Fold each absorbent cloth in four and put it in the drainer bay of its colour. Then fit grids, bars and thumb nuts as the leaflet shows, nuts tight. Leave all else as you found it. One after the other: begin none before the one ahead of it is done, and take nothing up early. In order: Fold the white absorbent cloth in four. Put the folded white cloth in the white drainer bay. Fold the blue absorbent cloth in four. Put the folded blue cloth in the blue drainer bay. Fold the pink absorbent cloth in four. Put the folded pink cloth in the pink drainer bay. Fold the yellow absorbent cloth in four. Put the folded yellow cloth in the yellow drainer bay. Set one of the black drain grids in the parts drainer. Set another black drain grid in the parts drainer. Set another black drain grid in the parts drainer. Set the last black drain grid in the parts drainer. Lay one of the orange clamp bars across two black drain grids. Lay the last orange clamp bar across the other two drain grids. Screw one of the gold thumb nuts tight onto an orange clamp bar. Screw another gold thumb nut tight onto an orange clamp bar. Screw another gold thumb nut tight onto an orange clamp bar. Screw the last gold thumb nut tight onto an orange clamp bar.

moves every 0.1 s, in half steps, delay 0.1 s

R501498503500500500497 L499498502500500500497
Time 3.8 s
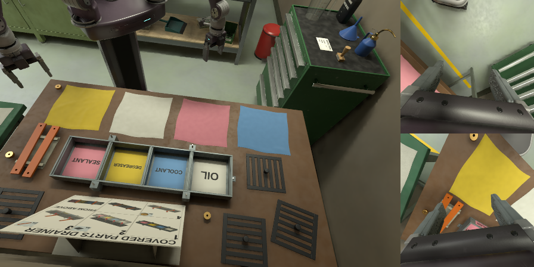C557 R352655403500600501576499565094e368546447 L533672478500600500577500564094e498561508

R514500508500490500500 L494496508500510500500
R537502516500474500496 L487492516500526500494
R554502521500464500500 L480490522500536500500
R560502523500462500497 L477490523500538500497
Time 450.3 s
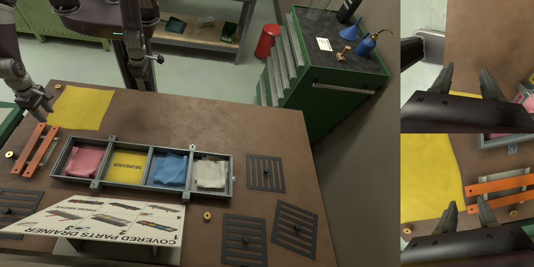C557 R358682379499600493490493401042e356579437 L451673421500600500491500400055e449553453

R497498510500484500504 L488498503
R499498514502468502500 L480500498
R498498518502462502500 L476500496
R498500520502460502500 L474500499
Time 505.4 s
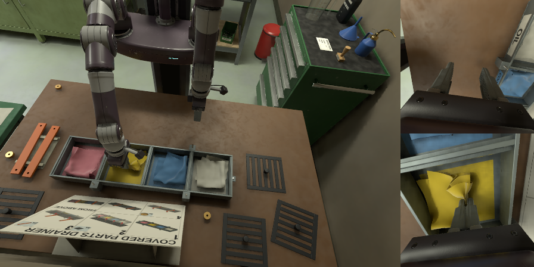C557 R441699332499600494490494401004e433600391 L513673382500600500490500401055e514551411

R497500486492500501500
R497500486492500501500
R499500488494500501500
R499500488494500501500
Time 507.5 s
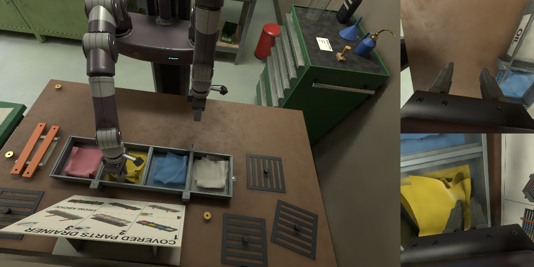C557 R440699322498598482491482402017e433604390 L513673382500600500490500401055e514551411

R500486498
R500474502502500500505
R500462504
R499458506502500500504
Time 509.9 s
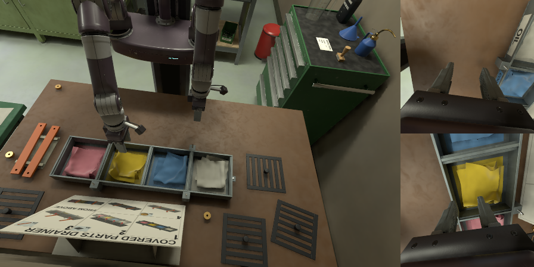C557 R443680349499600495491495401042e434573403 L513673382500600500490500401055e514551411

R504490558504500500500
R504490556506500499500
R506490558
R506490554504500500500
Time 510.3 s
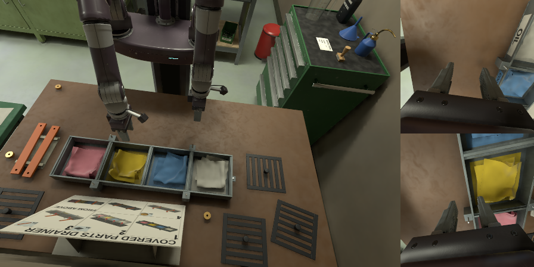C557 R444678361500600498490498400042e434567408 L513673382500600500490500401055e514551411

R502494536504500500500
hold
hold
R500498500
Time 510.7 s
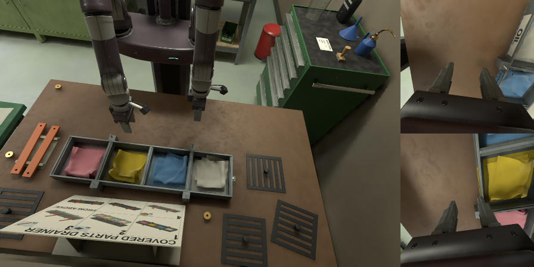C557 R444677367500600500490500400042e434565410 L513673382500600500490500401055e514551411

hold
hold
B501502500
B503509500
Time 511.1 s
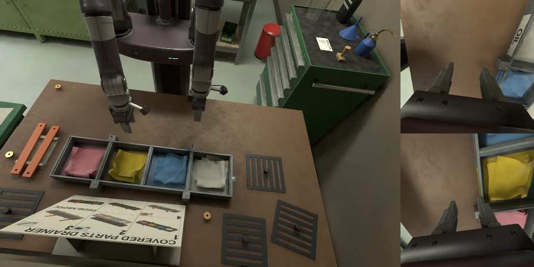C557 R444677367500600500490500400042e435565410 L513673382500600500490500401055e514551411

B506519500
B510530500
B513539500
B516548501
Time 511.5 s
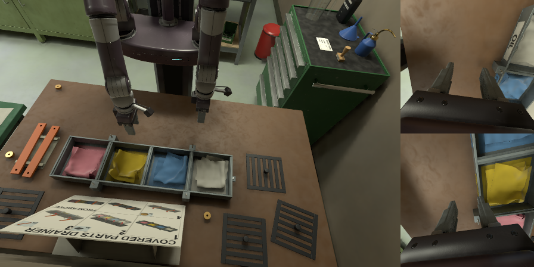C557 R452677363500600500490500400042e446565405 L521673378501600500489500401055e525551406

B518555501
B520560500
B521564500
B521566500
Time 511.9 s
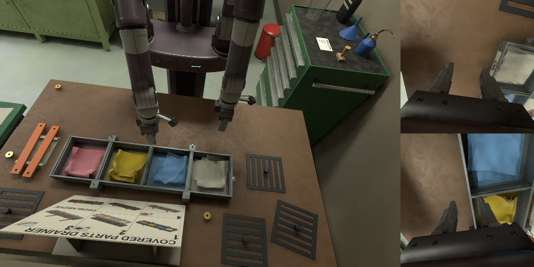C557 R476677353500600500490500400042e469565394 L544673368501600500490500401055e548551395

B522566501
B522566501
B521563501
B518557500
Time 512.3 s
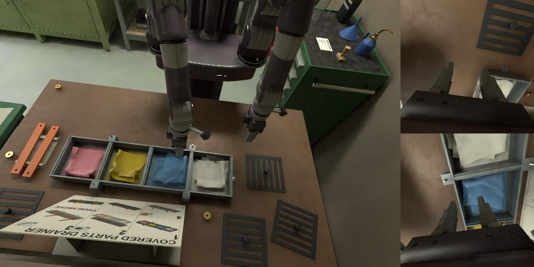C557 R503677341500600500491500400042e496565383 L571673356500600500490500401055e575551384

B517551500
B514543500
B512535500
B508526500
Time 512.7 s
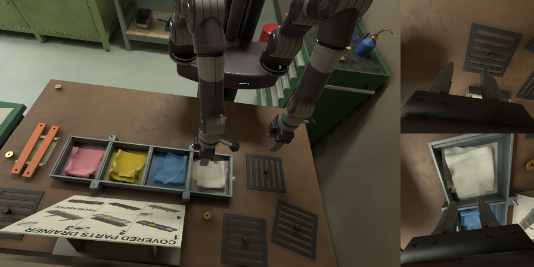C557 R523677332499600500491500400042e514565375 L591673348500600500490500401055e593551376

B505515500
hold
hold
hold
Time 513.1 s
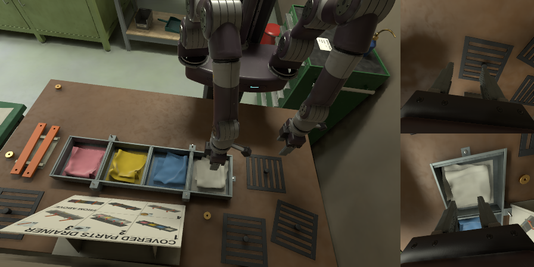C557 R528677330499600500491500400042e517565373 L596673346500600500490500401055e596551374

hold
hold
hold
hold
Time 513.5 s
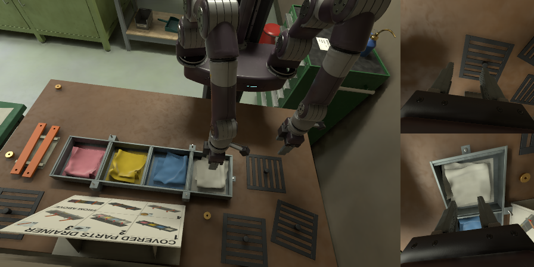C557 R527677330500600500491500400042e517565373 L596673346500600500490500401055e596551374

hold
R472496519500486500500 L488510485500500500497
R449494533500472500500 L481520468500500500495
R436492541500464500500 L478526460
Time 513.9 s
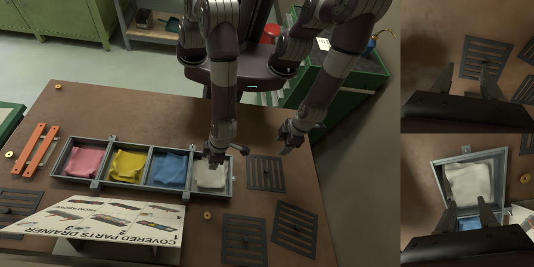C557 R524676332500600500497500400042e514563375 L595674343500600500490500401049e595553371

R436492541500464500500 L480526464498500500497
R438492541500464500500 L483526472
R438492543500464500500 L486526477
R436494543502464502500 L490528481
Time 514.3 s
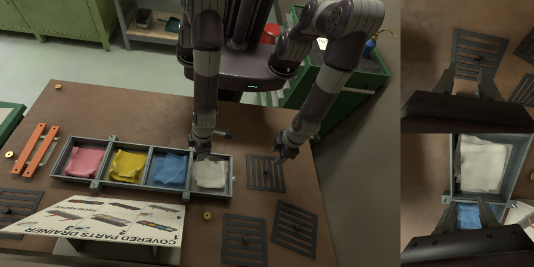C557 R511675340501600499523499403042e507558380 L591680336500600500490500400047e593560365

R436496543502464502500 L492530485500500500497
R436496543500464502500 L492532485
R436496543500462502500 L493530487
R436496543500462502500 L495522492
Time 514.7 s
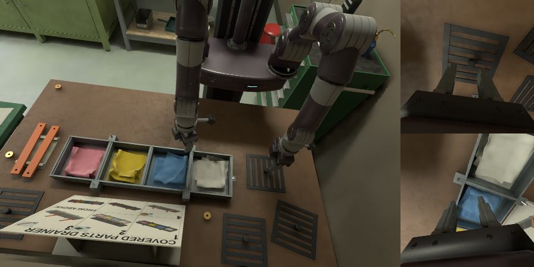C557 R498674348501600499548499412042e499555384 L589687332501600501490501401044e591566360

R438496543502462502500 L498516496
R436494543502462502500
R436496543502462502500 L500502500498500500503
R434496543500462502500 L500498502
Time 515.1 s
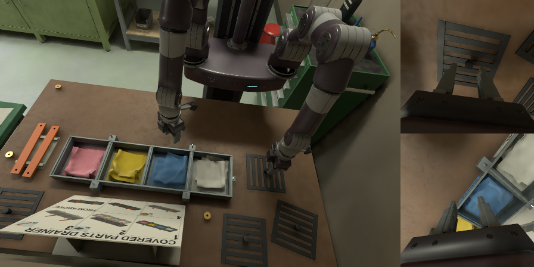C557 R485673356501600500570499429042e492554389 L589690331500600500490500401044e591568359

R436496545500462502500 L500498504500500500495
R436498545500462502500
R440498542502464502500
R461498528502476502500
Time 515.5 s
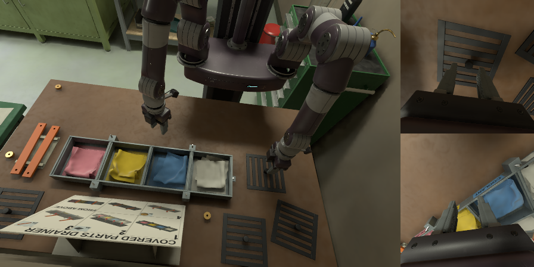C557 R471673365501600499587499450042e484553393 L589690331500600500490500401042e591568359

R485498512
hold
hold
hold
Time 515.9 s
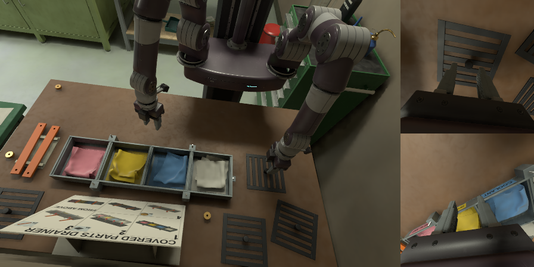C557 R468673367501600500590500457042e483553394 L589690331500600500490500400042e591568359

hold
L502510500
L502520500500500500503
L502526502
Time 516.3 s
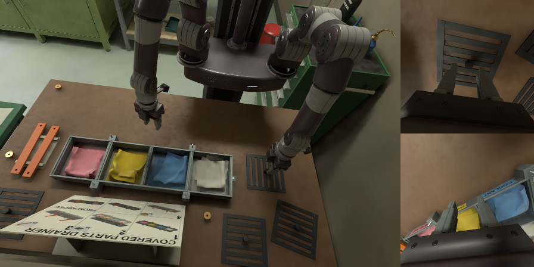C557 R468673367500600500590500457042e483553394 L589692331500600500490500401042e591570358

L502526500498500500495
L502526500
L502526502
L500520502
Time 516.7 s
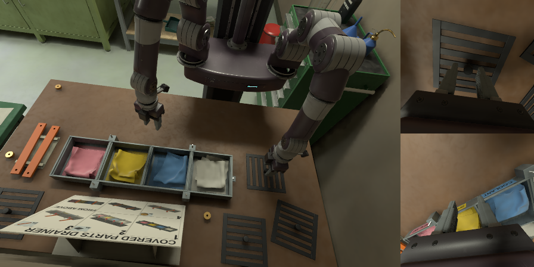C557 R468673367500600500590500457042e483553394 L589698331500600500490500401039e591575355

L500514502
L500510502
L502508502
L502504502500500500503
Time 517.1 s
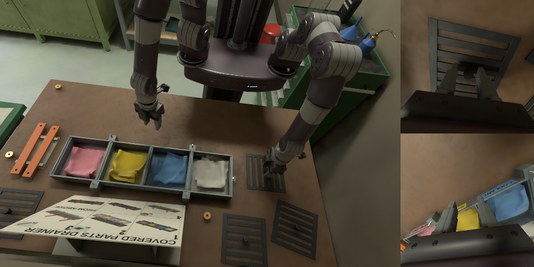C557 R468673367500600500590500457042e483553394 L589701331500600500490500401039e591577354

hold
hold
L500500500500500500487
hold
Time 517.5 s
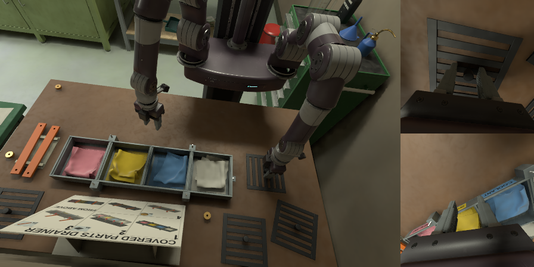C557 R468673367500600500590500457042e483553394 L589702331500600500490500401041e591577354

L500498502
hold
hold
L500498502500500500491
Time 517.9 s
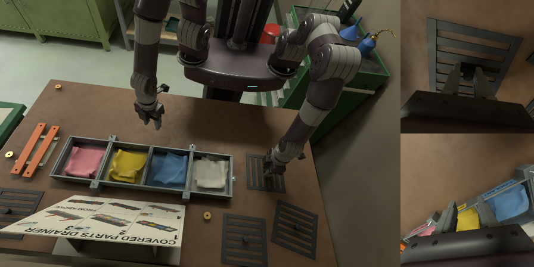C557 R468673367500600500590500457042e483553394 L589702331501600500490500401029e591577354

hold
hold
L502500502500500502491
hold
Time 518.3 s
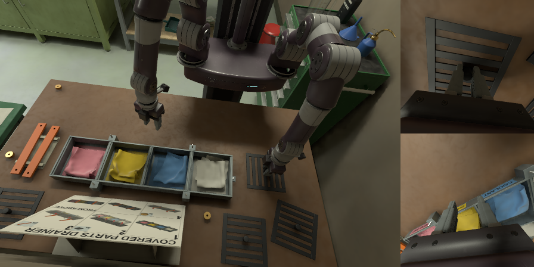C557 R468673367500600500590500457042e483553394 L589702331500600500490500401019e591577354

hold
hold
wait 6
L500488502
L500476502
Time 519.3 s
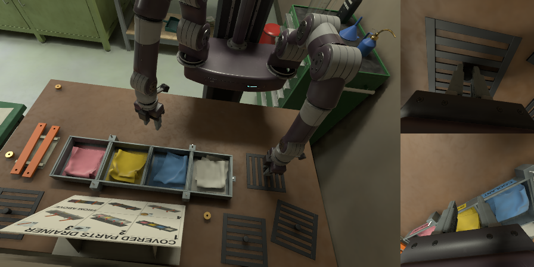C557 R468673367500600500590500457042e483553394 L589702331500600500490500401019e591577354

L500468500
L500468502
L498470502
L498472500500496500500
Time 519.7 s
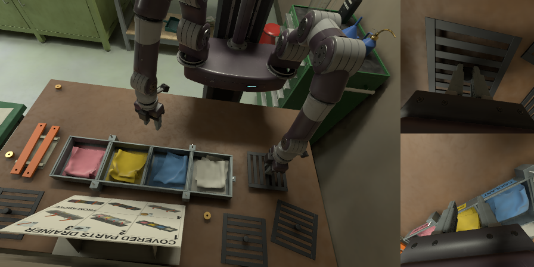C557 R468673367500600500590500457042e483553394 L589696331500600500490500400019e591572357

L494472501500484500500
L488470499500470500500
L480470500500462500500
L474470501500460500500
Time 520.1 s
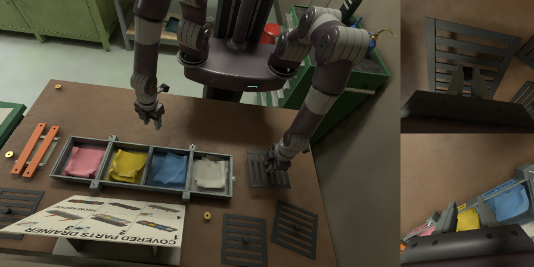C557 R468673367500600500590500457042e483553394 L587690330500600500505500400019e590567359

L466468499500460500500
L462470500500460500500
L458472498500460500500
L456478499500460500500
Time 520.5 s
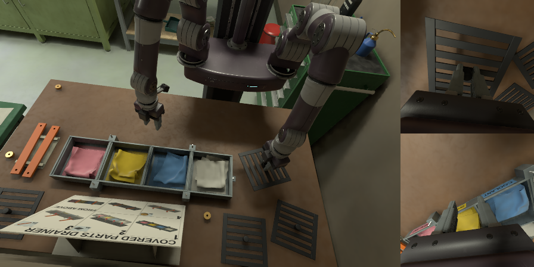C557 R468673367500600500590500457042e483553394 L580684330501600500534499406019e585563363

L456484499500460502500
L456488499500462502500
L456492499500464502500
L454496499500464500500
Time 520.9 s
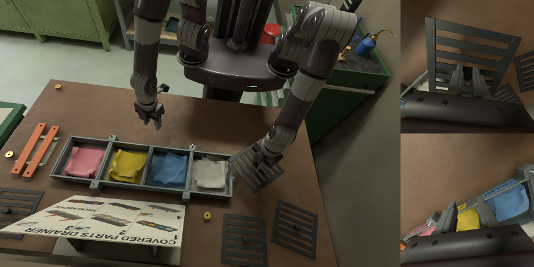C557 R468673367500600500590500457042e483553394 L570681329501600500559499420019e579563364

L450500499500466500500
L445498498500466502500
L443498498500466502500
L441496498500468500500
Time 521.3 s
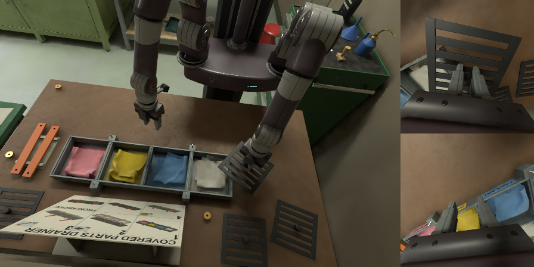C557 R468673367500600500590500457042e483553394 L559681328501600500578500438019e573565364

L441496498498468500500
L444498500498466502500
L448498499500466502500
L452498499500466502500
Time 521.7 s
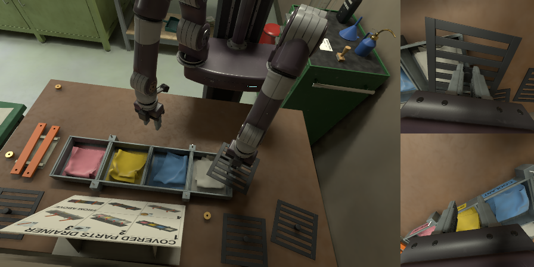C557 R468673367500600500590500457042e483553394 L546681327501600500591499458019e566568365

L456498499500466502500
L462498500498468502500
L468500501500478500500
L472502503500488500500
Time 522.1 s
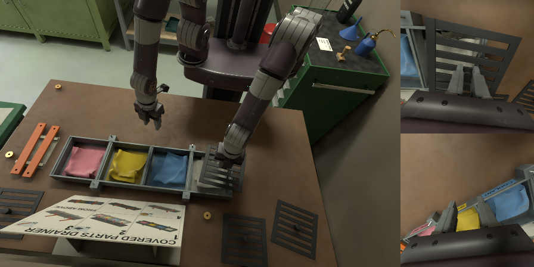C557 R468673367500600500590500457042e483553394 L537681327501600500598499481019e561571366

L474504503500494500500
L476508502498496502500
L478512500498496502500
L482514502500494500500
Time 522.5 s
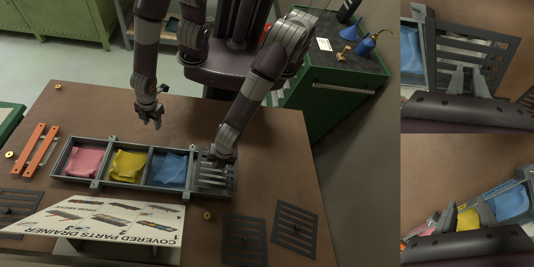C557 R468673367500600500590500457042e483553394 L531683327500600500599500486019e558574366

L484514502500494500500
L488516501500494502500
L494510503
hold
